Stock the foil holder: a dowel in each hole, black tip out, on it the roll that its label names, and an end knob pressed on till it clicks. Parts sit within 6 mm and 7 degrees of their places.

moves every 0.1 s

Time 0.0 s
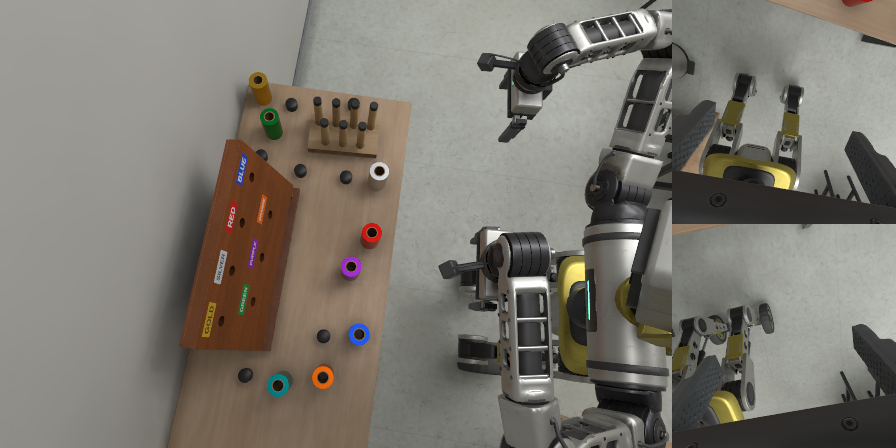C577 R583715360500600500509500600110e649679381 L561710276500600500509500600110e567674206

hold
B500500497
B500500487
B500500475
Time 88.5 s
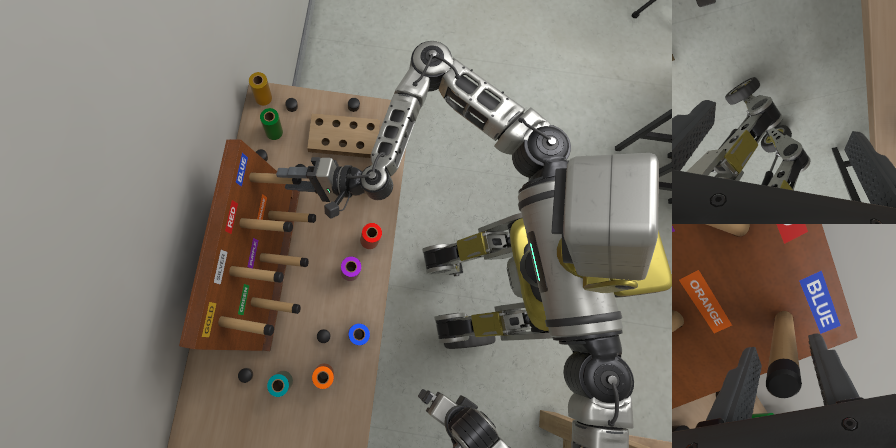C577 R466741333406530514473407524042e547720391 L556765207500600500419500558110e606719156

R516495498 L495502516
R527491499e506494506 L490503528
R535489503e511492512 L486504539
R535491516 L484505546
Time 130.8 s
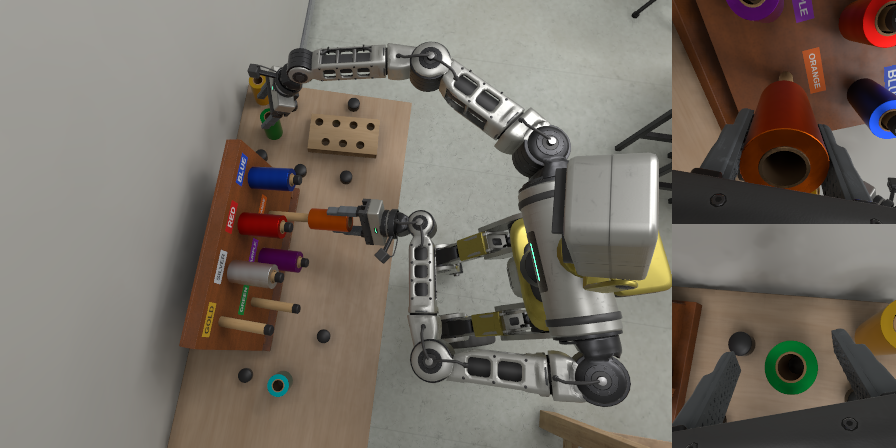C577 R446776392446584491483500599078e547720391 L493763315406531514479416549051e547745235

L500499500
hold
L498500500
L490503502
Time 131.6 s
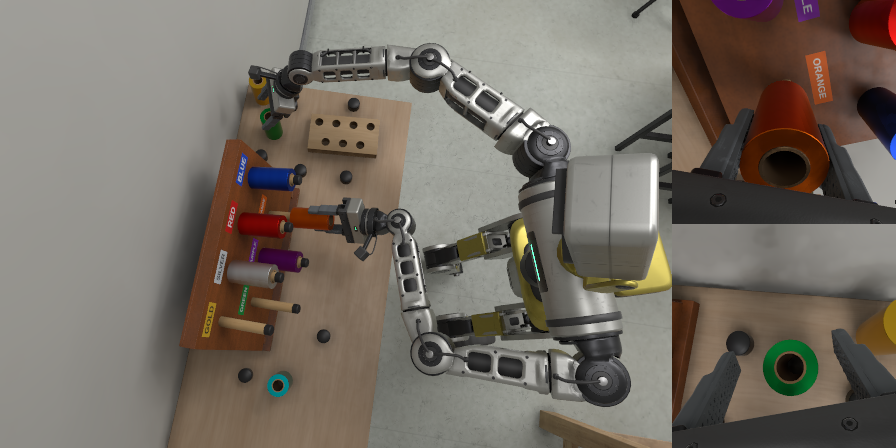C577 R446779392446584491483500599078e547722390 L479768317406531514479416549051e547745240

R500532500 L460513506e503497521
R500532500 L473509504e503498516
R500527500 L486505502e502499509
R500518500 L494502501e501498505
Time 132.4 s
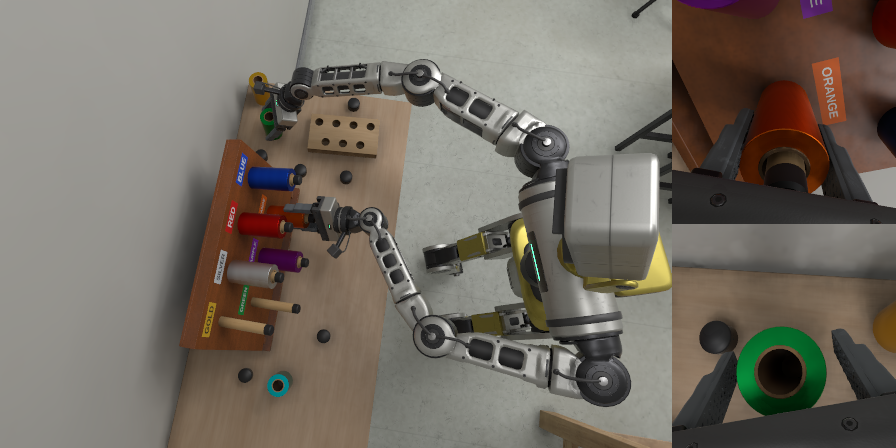C577 R446794392446584491483500599078e545730386 L466772319406531514480415549051e548743247

R500500501500501500469 L498501499500500500519
hold
hold
hold
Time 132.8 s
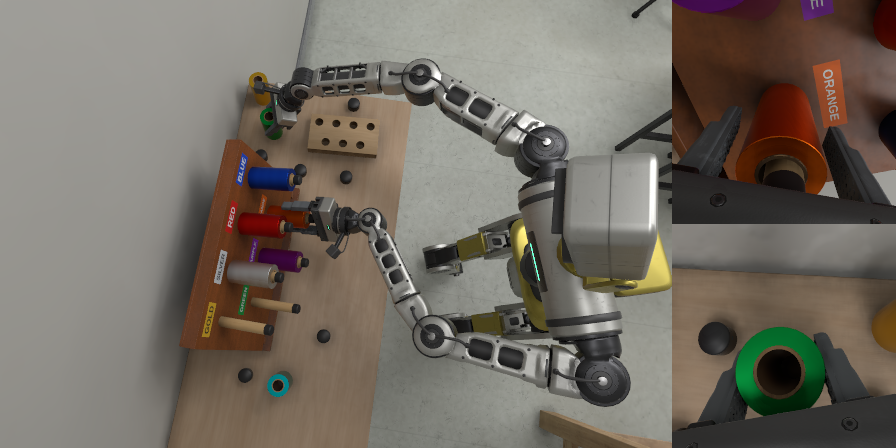C577 R446794392446584491484500599050e545729387 L465772319406531514480415549070e548743247

hold
R500500500500500500496
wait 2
R500494500 L507498499
R501487499 L515495498
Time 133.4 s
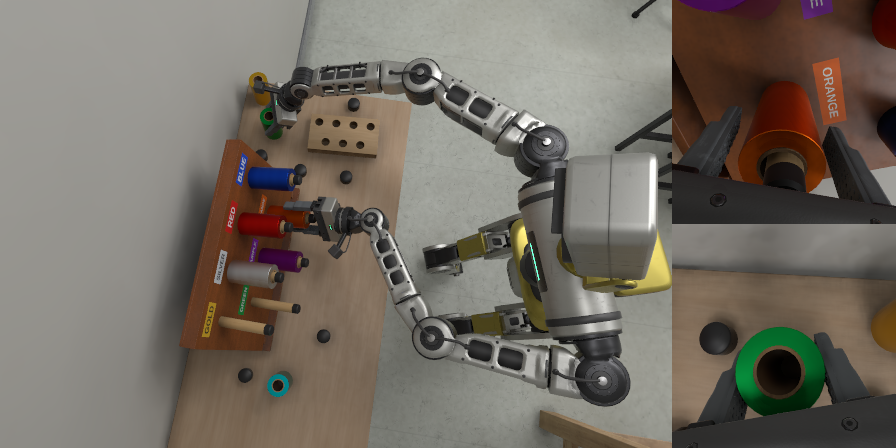C577 R446794392446584491484500599050e545729387 L467772319406531515480415549070e548744246

R504479495500500501500 L526491495
R508474489501500502500 L535487491500500499500e496501477
R516476480501500504500 L537485483500500497500e495498471
R524481470500499505500 L534484475499500495500e495495468
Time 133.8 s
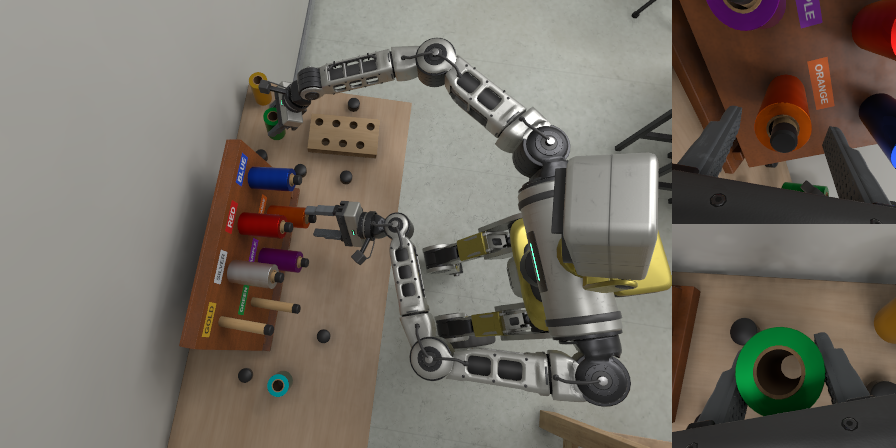C577 R452784386443582493484498599050e551722395 L482766313407534515477416549070e547744236

R529487463500499506500 L528484465499500493500e496493463
R531490458500500506500 L523484458499499491500e498491458
R532491457501500506500 L520484454498499490500e501491457
R532490457501500506500 L519484453498500489500e504490457
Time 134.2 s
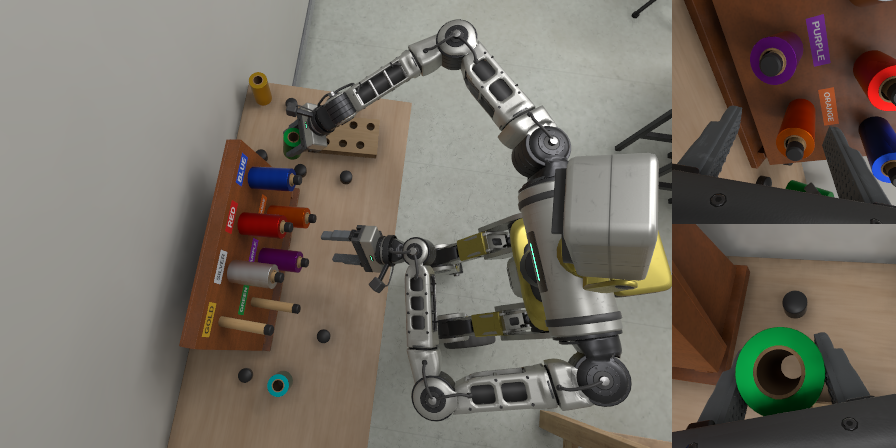C577 R465779369435576494484495599050e562719403 L493759295412546514466421551070e546741219

R532490458500500506500 L519483453498500489500e506487457
R532490458500500507500 L520483453498500489500e508485460
R532491458501500507500 L520484453498500489500e511486460
R531490458501499507500 L519484453498500489500e514486461
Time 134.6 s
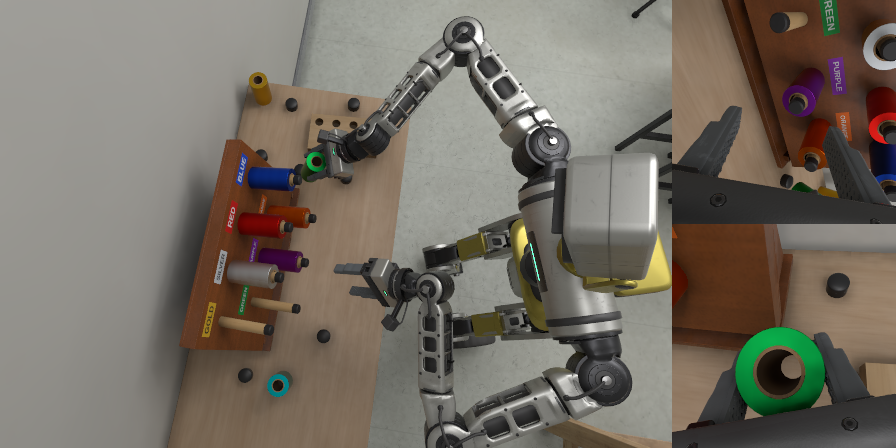C577 R479775350428569494485492599050e566719405 L501752275421560513454429553070e550735200

R528491457501499508500 L519483453498499489500e516485463
R525493455502500510500 L520483453498499489500e519484464
R522495453502500513500 L520484453498500489500e523485463
R520495452502500515500e465512474 L520484453498500489500e526485464
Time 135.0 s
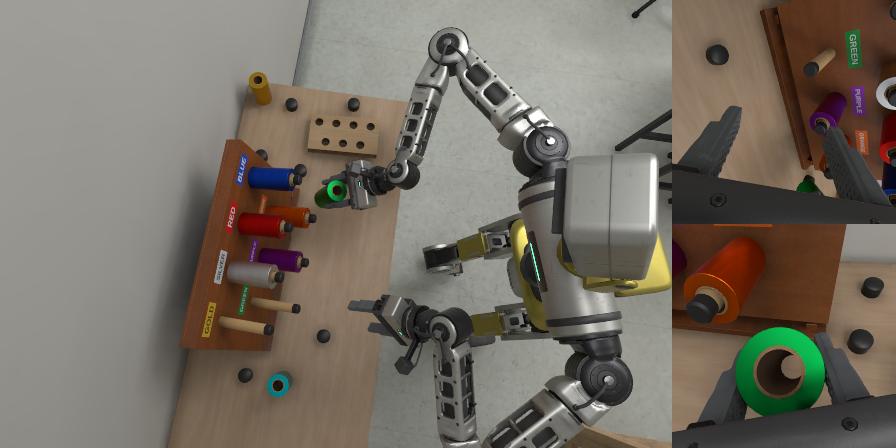C577 R490772331417556496487487598050e559722401 L510745255432572511443438555070e559729184

R519494452503500516500e461516466 L519484456498500489500
R518493451503500517500e460522458 L517485461499500490500
R517494451502500516500e462524451 L513489471499499493500
R515492451502500516500e466523446 L508493481499499496500
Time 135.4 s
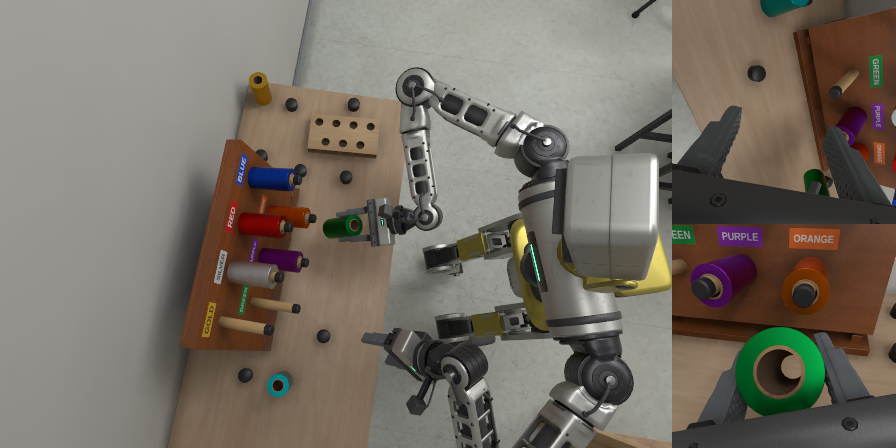C577 R498769309406534497490481598050e542731383 L517740240441580509436447556070e569724172

R507491451503500517500e471521441 L503497491
R500489450503500517500e477516440 L500499497500500499500
R495488449503500516500e483511441
R491486448503500517500e489509443
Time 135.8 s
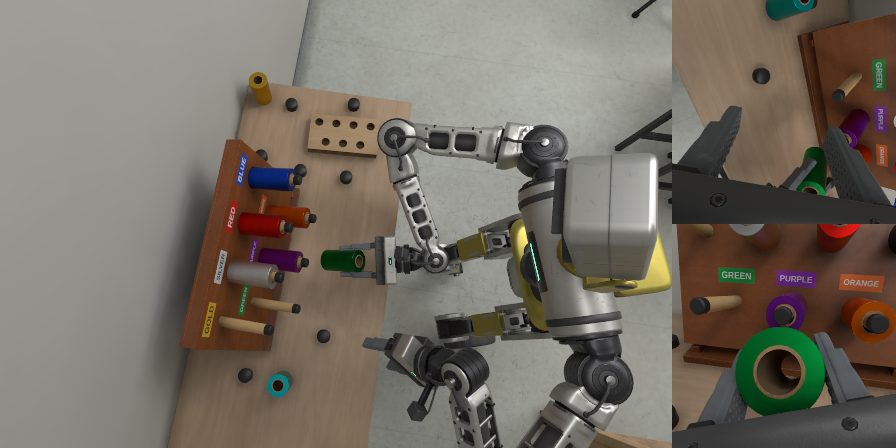C577 R498765287400510499497475597050e532738357 L517739239442581509436448556070e570723171

R490486448503499517500e494506445
R490487449502499516500e498504447
R491487452502499515500e501502451
R492489456503499514500e504501456
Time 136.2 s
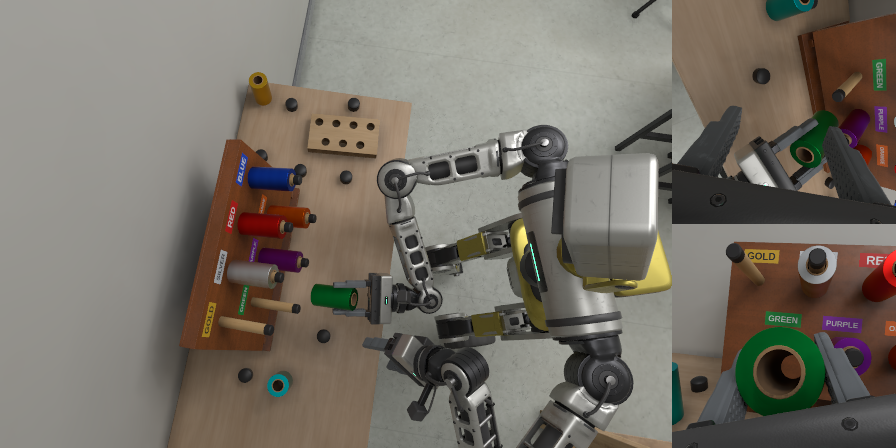C577 R494759265401485499503472596050e531740333 L517739239442581509435448556070e570723171

R494491468503499511500
R496495480502500506500
R497498491501500503500
hold
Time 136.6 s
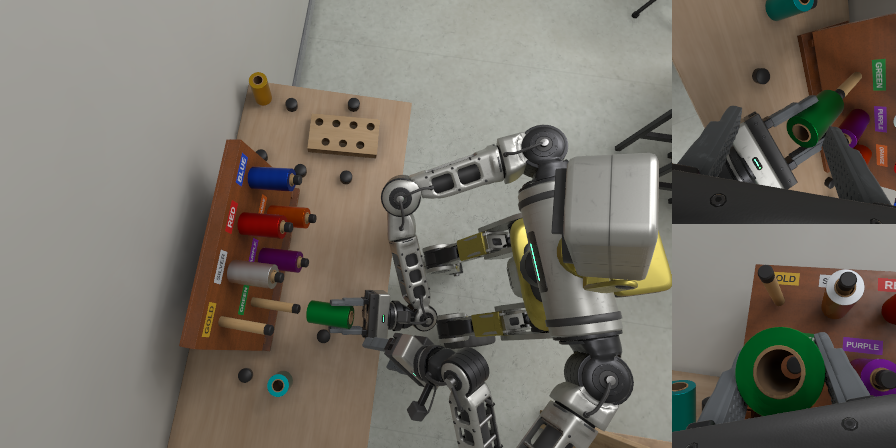C577 R493757258403476498505470595050e533741323 L517739239442581509436448556070e570723171

hold
hold
hold
R494501501
R488503502
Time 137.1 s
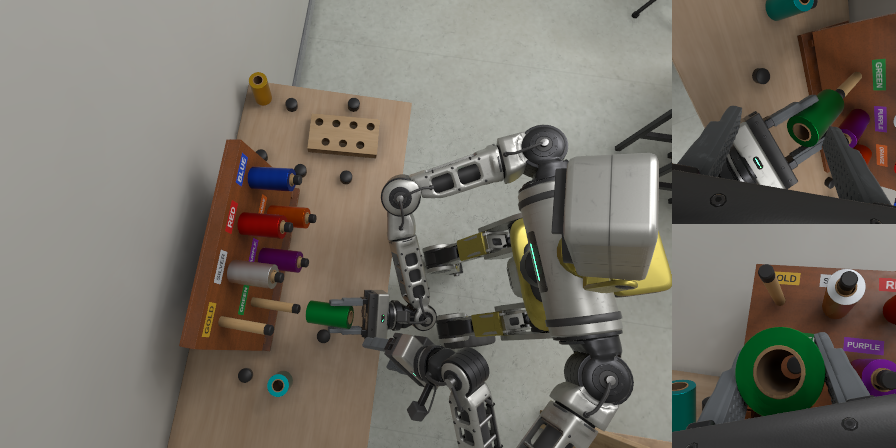C577 R492757258403476498505470595050e533741324 L517739239442581509436448556070e570723171

R484505503
R484505503
R487503503
R492502502
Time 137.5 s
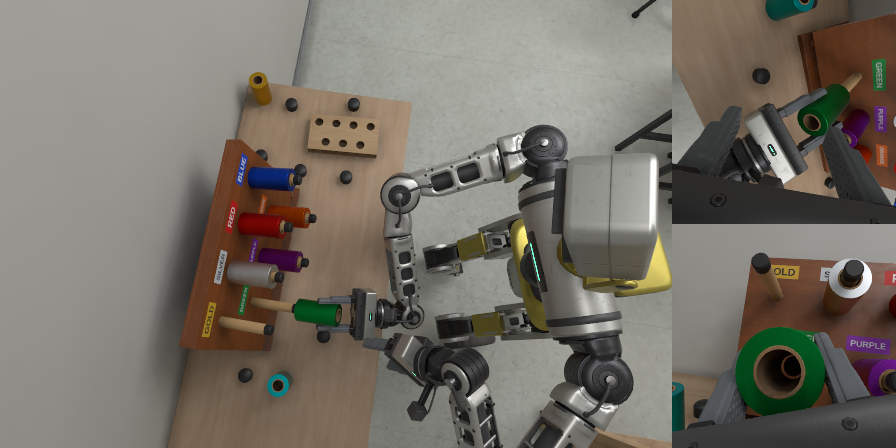C577 R485759259403476498505470595050e532742325 L517739239442581509435448556070e570723171

R496501501
hold
hold
hold
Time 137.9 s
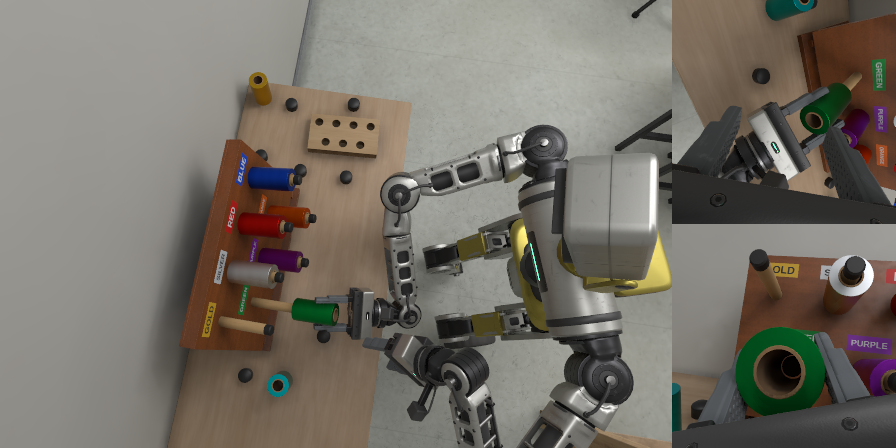C577 R484760259403476498505470595050e532742326 L517739239442581509436448556070e570723171

R491503501
R479507503e500499500
R465511506e500500499
R457514507e501502497
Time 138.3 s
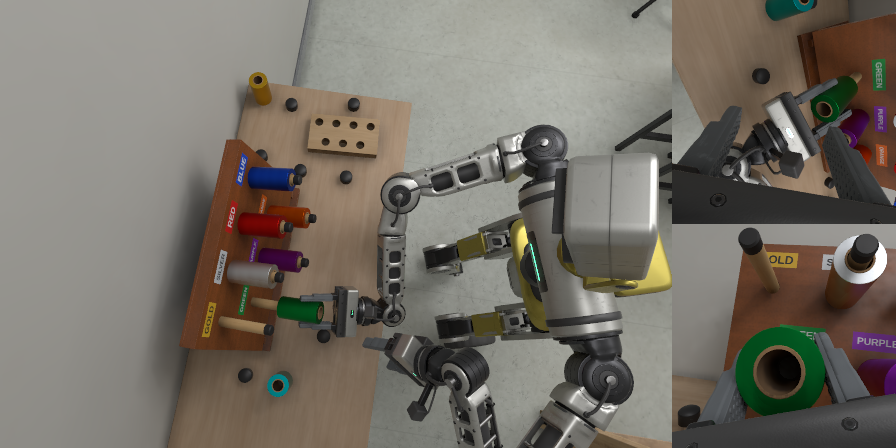C577 R473763261403476498505470595050e533742325 L517739239442581509436448556070e570723171

R456515508
R460513507
R472509505
R485505502
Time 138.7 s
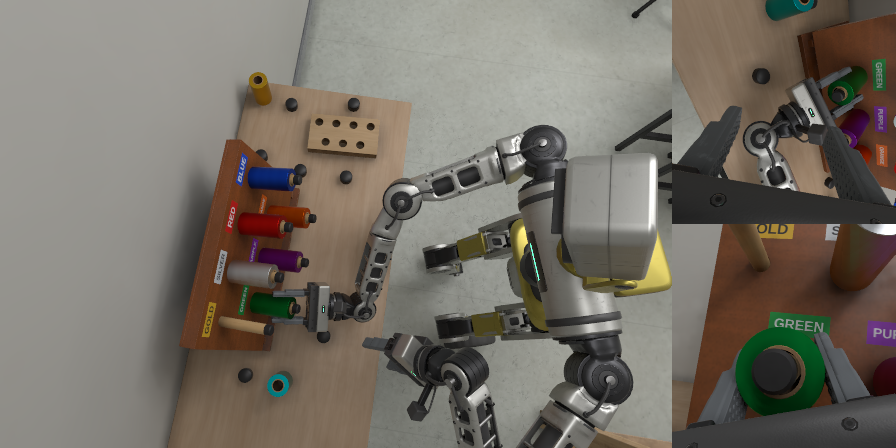C577 R458768263403476498505470595050e534745323 L517739239442581509435448556070e570723171

R494502500
R499501500500500499519
hold
hold
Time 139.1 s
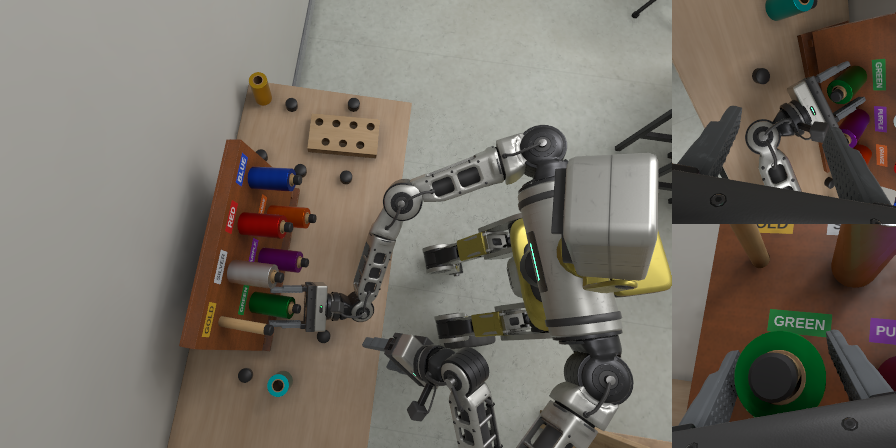C577 R457769263403477498505470595070e534745322 L517739239442581509436448556070e570723171

R500500500
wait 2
R507498499
R515495497
R526491496
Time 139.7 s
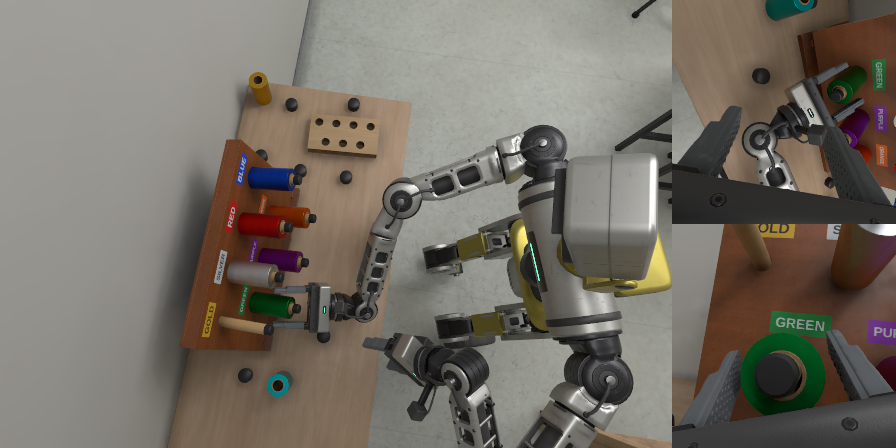C577 R460768263403477498505470595070e534744323 L517739239442581509436448556070e570723171

R537488495e496494508
R545486496e496492507
R548486499e496493506
R550487502e497495505
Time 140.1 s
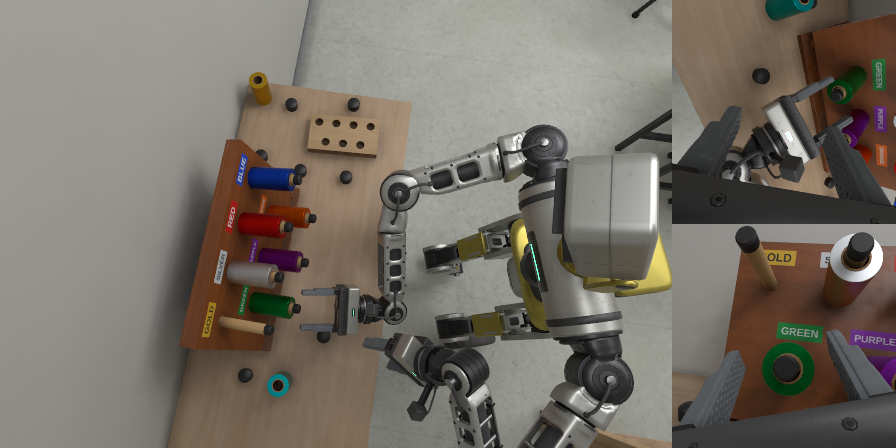C577 R476763261403477498505470595070e532742327 L517739239442581509436448556070e570723171

R550487505e500503507
R547487506e504515509
R542489506e508524509
R531492505e509522507
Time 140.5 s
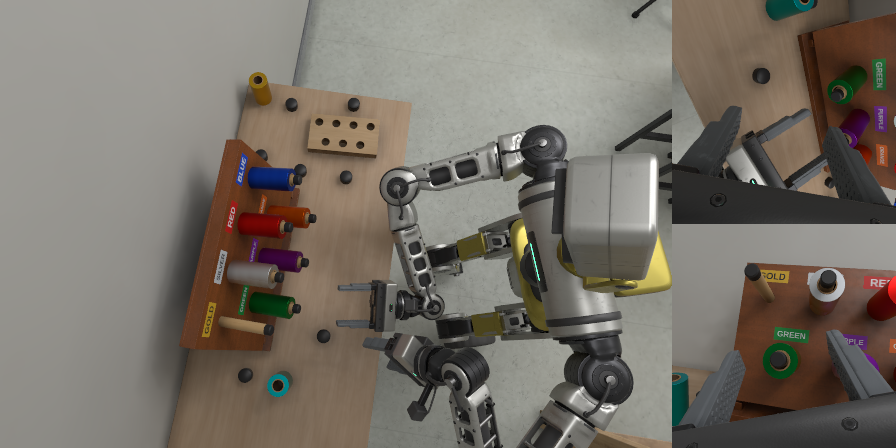C577 R499757264403478498504470595070e533747331 L517739239442581509436448556070e570723171

R520495503e507516504
R510498501e504509501
hold
hold
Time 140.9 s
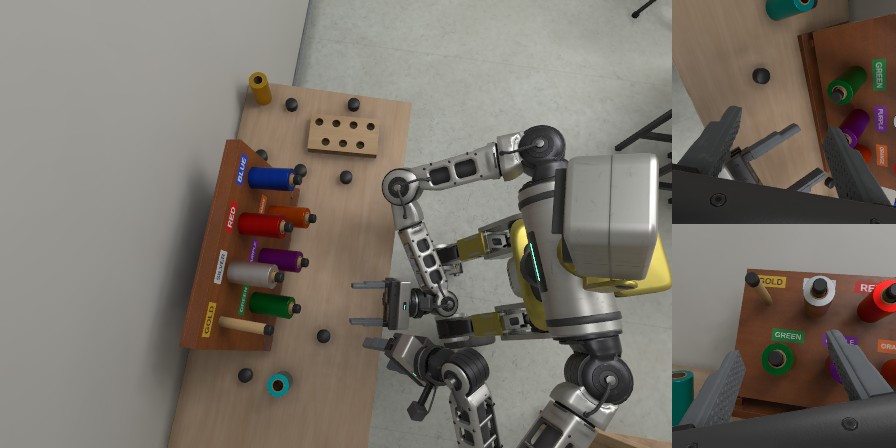C577 R505755265403477498505470595070e535751332 L517739239442581509436448556070e570723171

hold
B504500500
B515500500
B531500500
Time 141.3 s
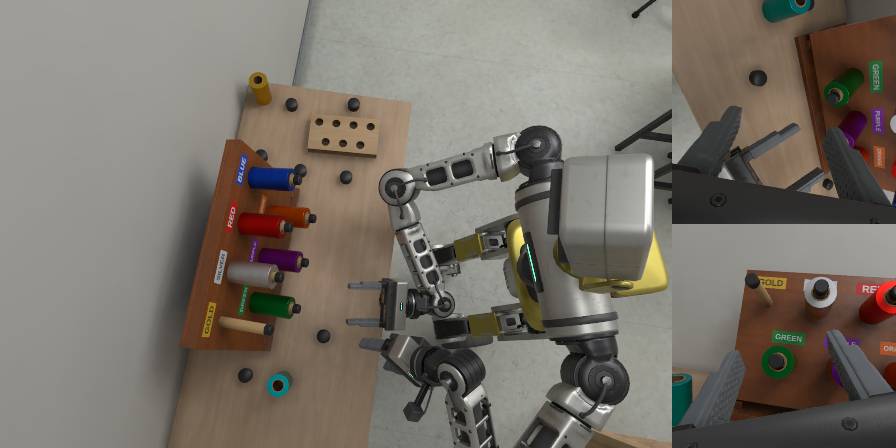C577 R503755264403477498505470595070e533751332 L516739238442581509436447556070e568723171

B545500500
B552500500
B553500500
L501500500 B548500500
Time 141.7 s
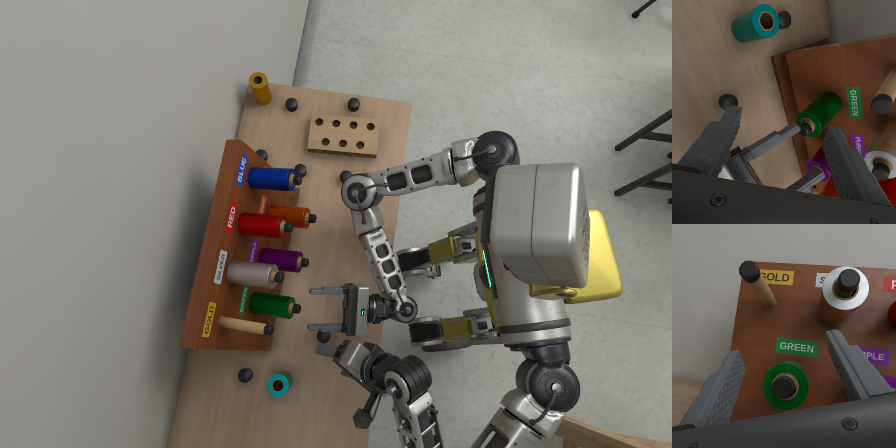C577 R481755261403477498505470595070e512751329 L494739235442581509436448556070e547723168

B538500500
B524500500
hold
hold
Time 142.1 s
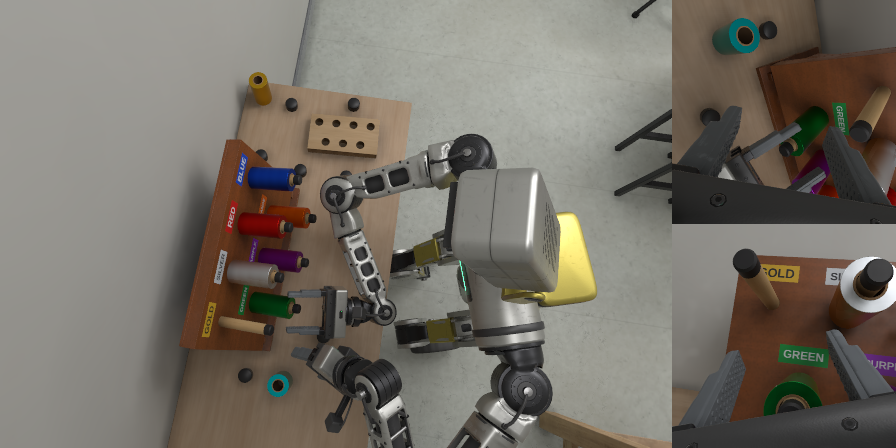C577 R469756260403477498505470595070e500751327 L482739234442581509435448556070e535723166

hold
hold
hold
hold
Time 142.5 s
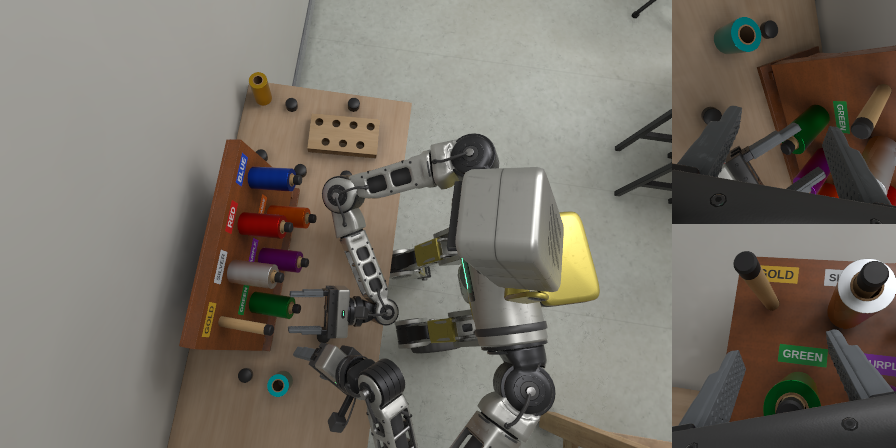C577 R470755260403477498505470595070e501751327 L483739234442581509436448556070e536723166

R500499507500500499508e502505509 L501500494500500499500
R499499517499500497500e504510520 L502501487500500496500
R499498530499501495500e508516534 L504501477499500493500
R499497541498501494500e513519546 L506501467498500491500
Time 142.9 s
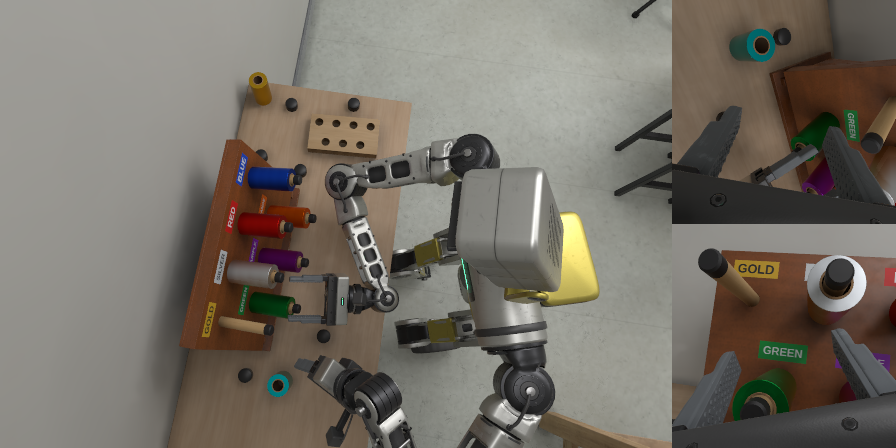C577 R469755270402483499504471596078e502755336 L484739226448585508432453556070e540723163

R498496549498502493500e519519554 L508501459498500489500
R498496553498502492500e525517556 L509501455498500488500
R498498555498502491500e529513555 L508501457498500488500
R497499555498502490500 L507501463498500489500
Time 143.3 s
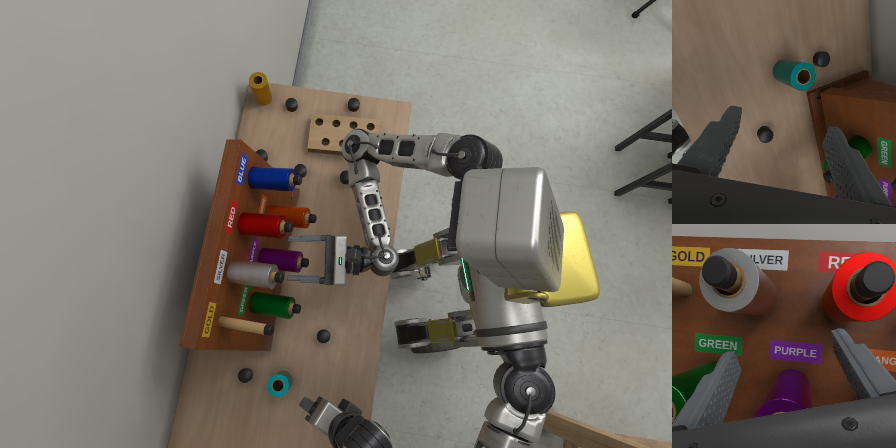C577 R468754293400496502503474596078e513762360 L488740208464593506425467557070e550721157

R496502554497502489500 L505501473498500492500
R495505553496503488500 L503500483499500496500
R495508554497503487500e524473550 L502500492
R495509554497503487500e527465549
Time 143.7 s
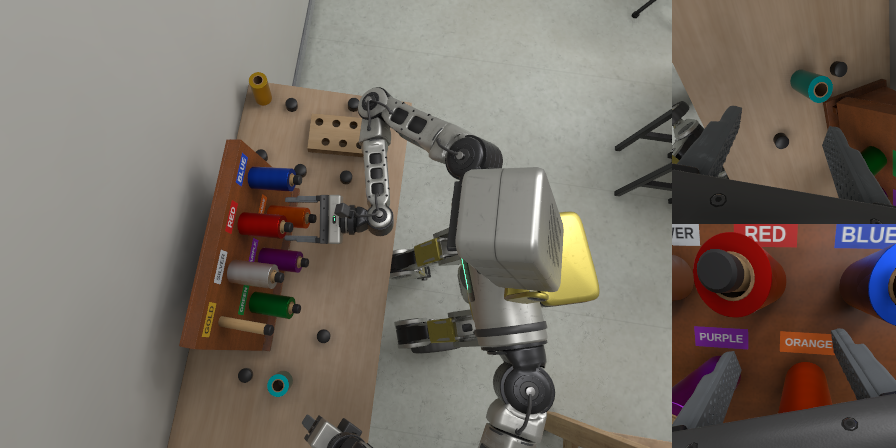C577 R466756316401515505501478597078e522754383 L489740201469595505424472558070e554721156

R494509554496503486500
R494510554496503486500 L500500500500499499500
R495510554497503486500
R496509554497503485500
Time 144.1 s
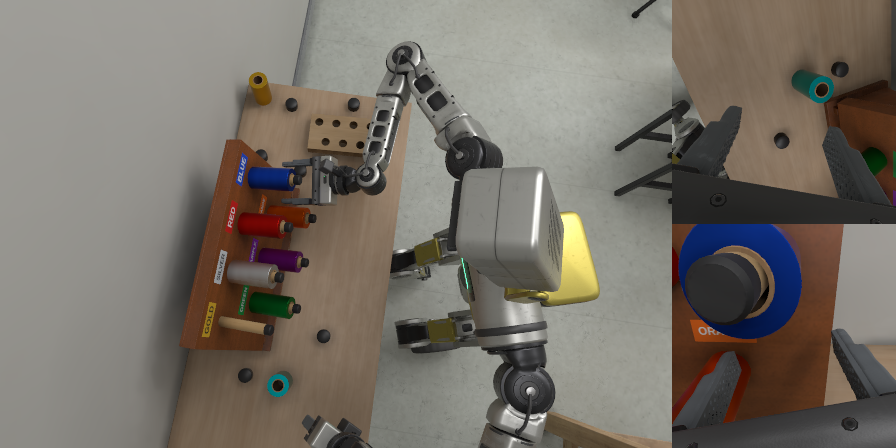C577 R464760337406533507501482598078e538735401 L489740201470595505423472557070e554721156

R496509555497503485500
R496509555497503486500
R496509554496503486500
R496509553496503485500
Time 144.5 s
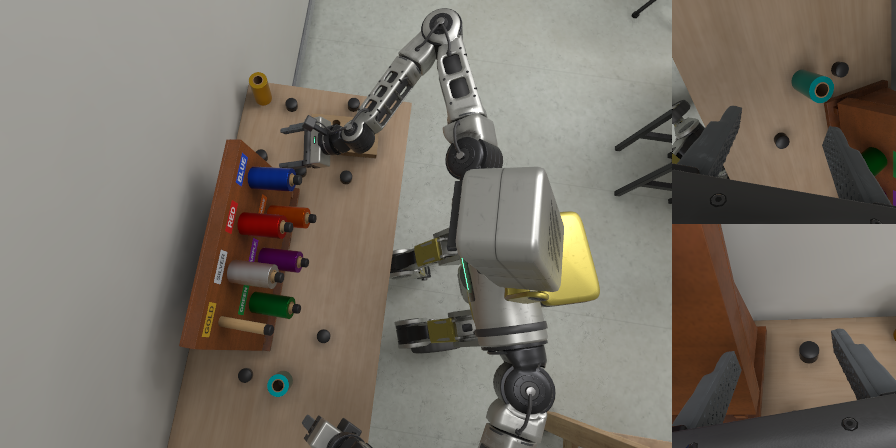C577 R462764364417556509502487599078e555717409 L489740201470595505423472557070e554721156

R497509553497502485500
R496509553497502486500e517487501
R494509552496503486500
R490509550496503485500
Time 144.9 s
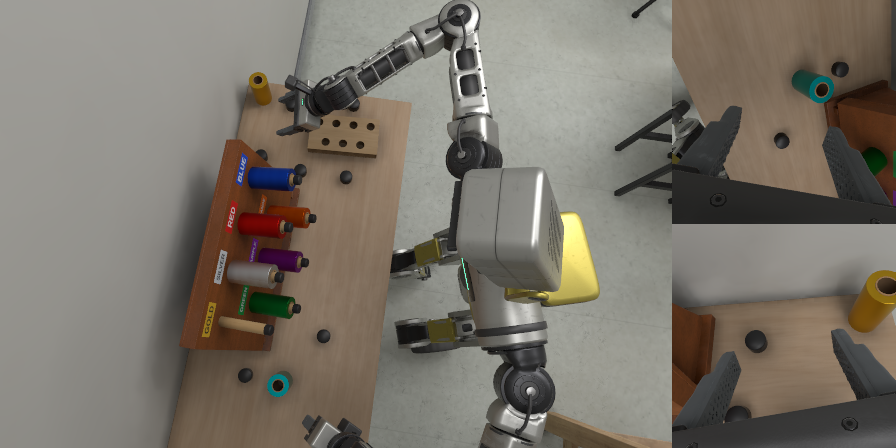C577 R459767387432572509504492600078e562711409 L489740201470595505423472557070e554721156

R484510548496503484500 L499500500
R478511544496503484500
R475512542496503484500
R474512540497503485500
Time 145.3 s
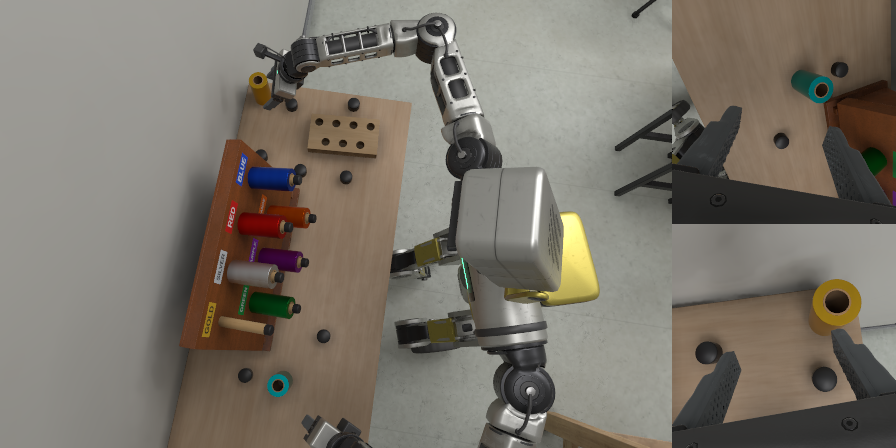C577 R449772407451587506507497600078e551720408 L489740201470595505423472557070e554721156

R476511535497502486500
R479509531498502488500
R483507526498502490500
R487505519499502492500
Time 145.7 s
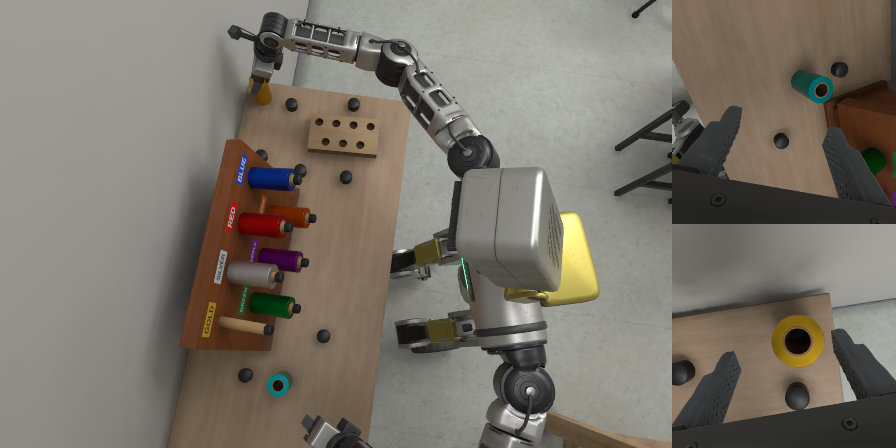C577 R441776419466594502509501600078e530729399 L489740201470595505423472557070e554721156

R492503512500501494500
R497501506
hold
R500500501
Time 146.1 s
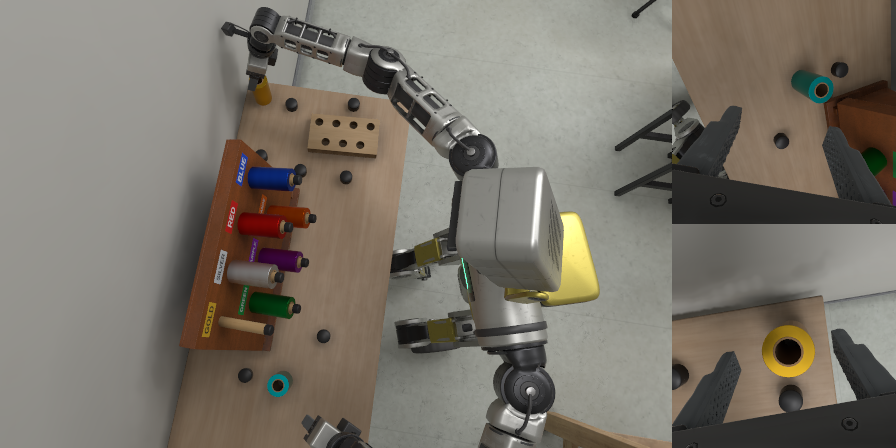C577 R439776421470595503509500600078e523729394 L489740201470595505423472557070e554721156

hold
R500503500
R500509500
R500518501
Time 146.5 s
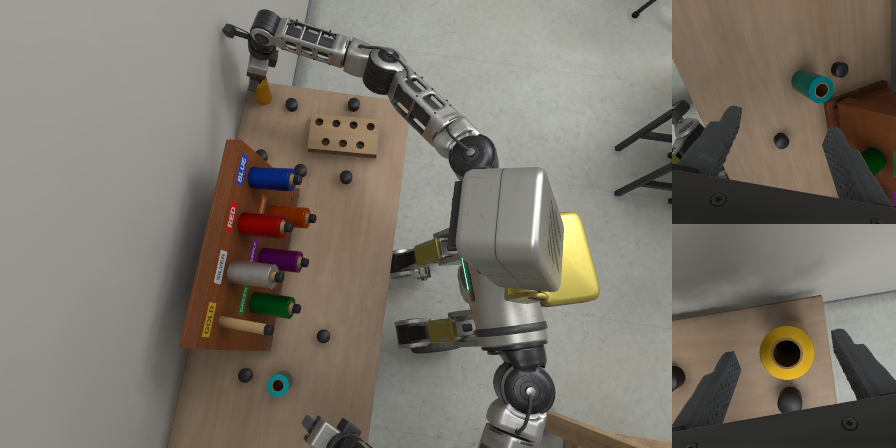C577 R439779421470595503510500600078e523730394 L489740201470595505423472557070e554721156

R499529501
R499534501
R500531500
R500524500
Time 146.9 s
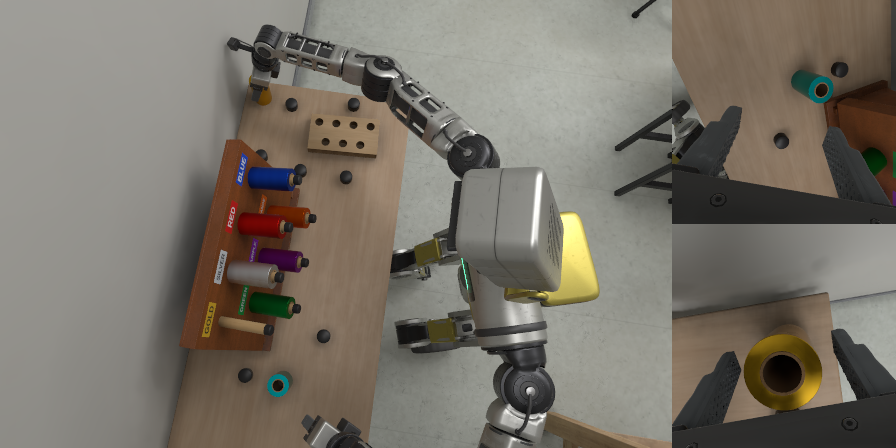C577 R439792421470595503510500600078e522735392 L489740201470595505423472557070e554721156

R500514500
R500507499
hold
hold
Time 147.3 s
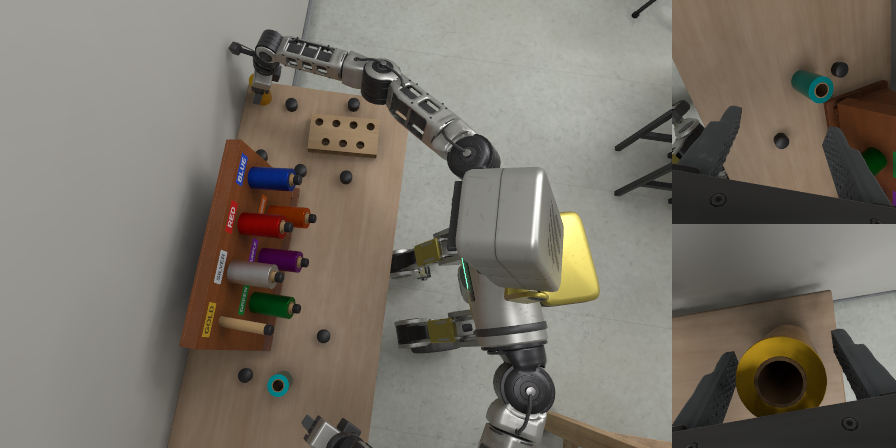C577 R439795421470595503510500600078e522736391 L489740201470595505423472557070e554721156

hold
R500500501500501501469
hold
R500500500500500500500
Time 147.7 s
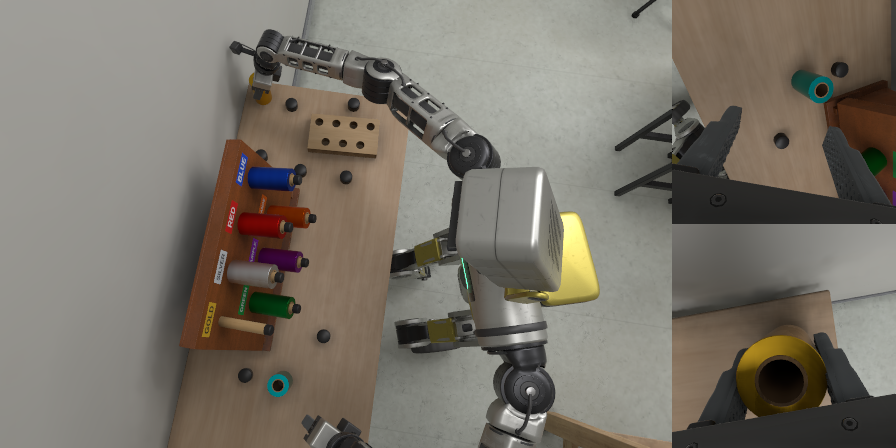C577 R439795421469595503511500599050e522736392 L489740201470595505423472557070e554721156

hold
hold
hold
R499493499
R499485500
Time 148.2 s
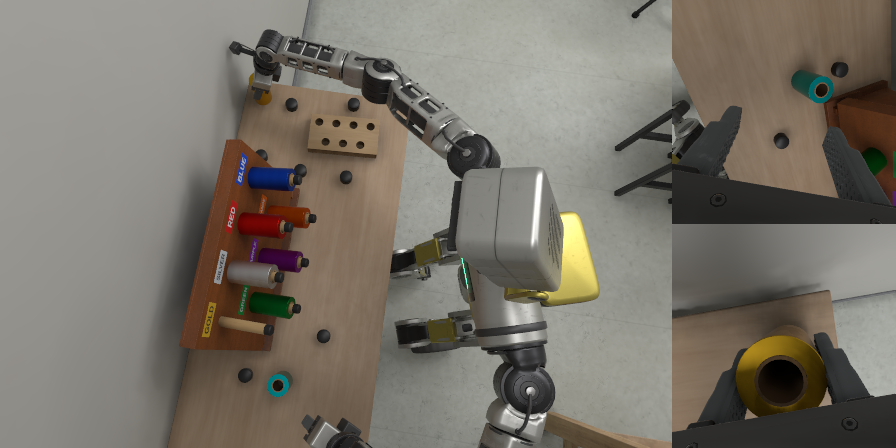C577 R439795421470595503510500599050e522736392 L489740202470595505423472557070e554721156

R500473500
R501467500
R501470501
R500480500
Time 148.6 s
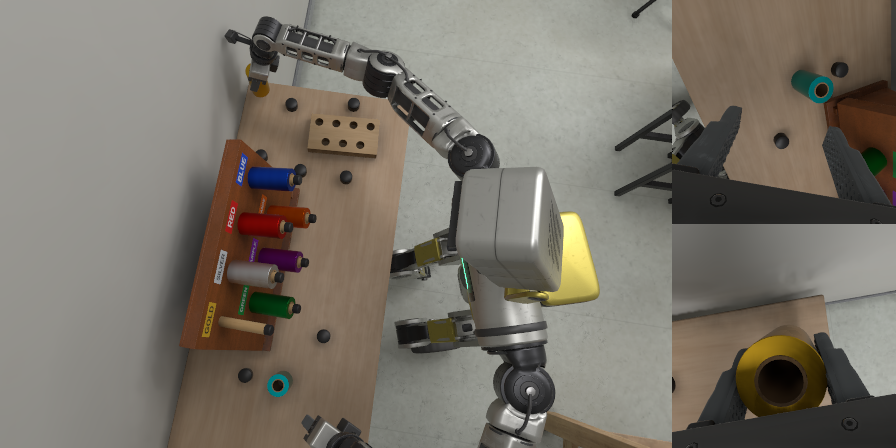C577 R439782421469595503510500599050e523732394 L489740201470595505423472557070e554721156

R500490500
R500497500
hold
hold
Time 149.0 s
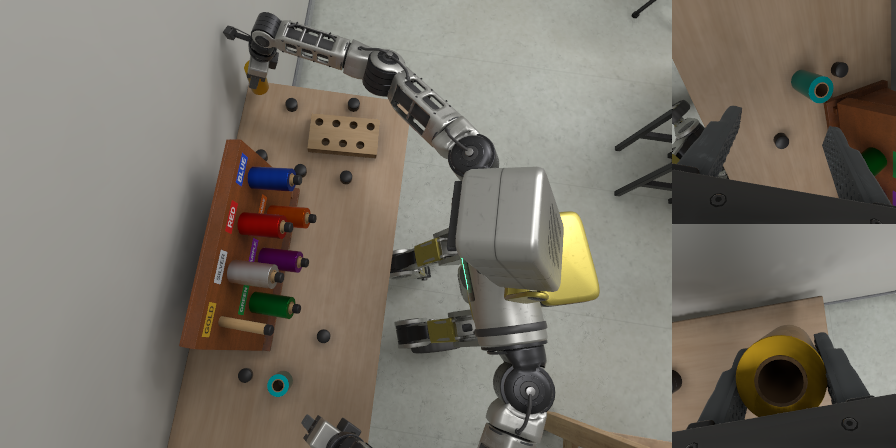C577 R439780421469595503510500599050e523731394 L489740202470595505423472557070e554721156

B498500500
B491500500
L501500500 B477500500
B462500500
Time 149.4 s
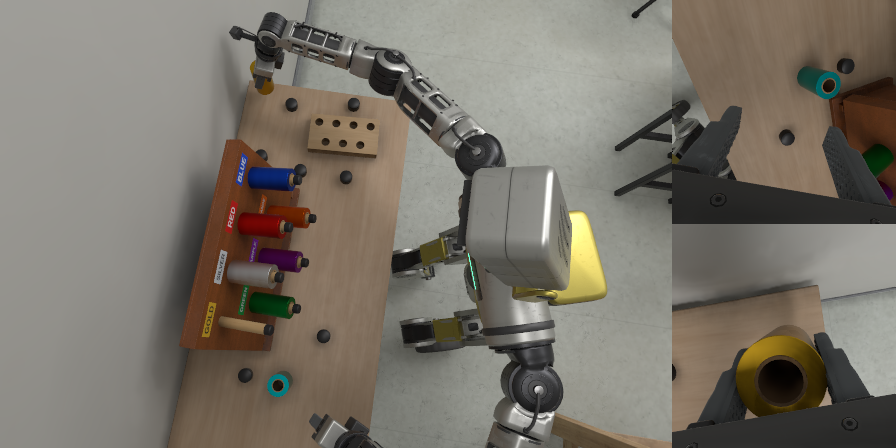C577 R443781422470595503510500599050e527731394 L493740202470595505423473557070e558721157

B451500500
B446500500
B448500500
B456500500
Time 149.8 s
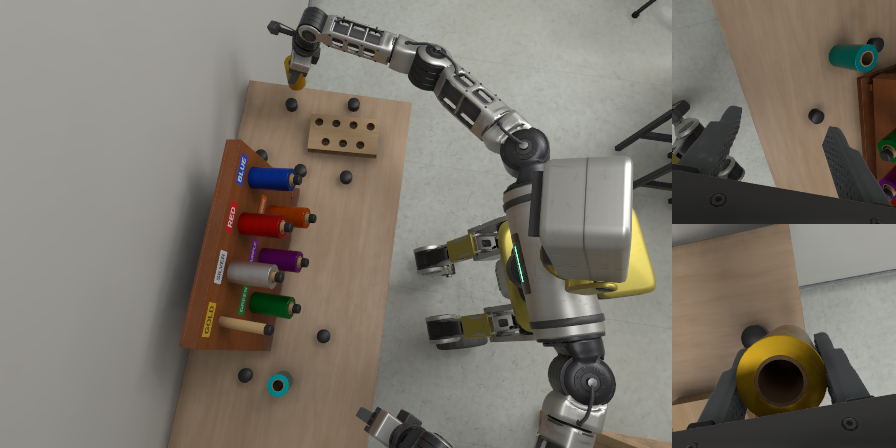C577 R468780425469595503510500599050e550731397 L518740205469595505423472557070e580721159

B469500500
B485500500
hold
hold
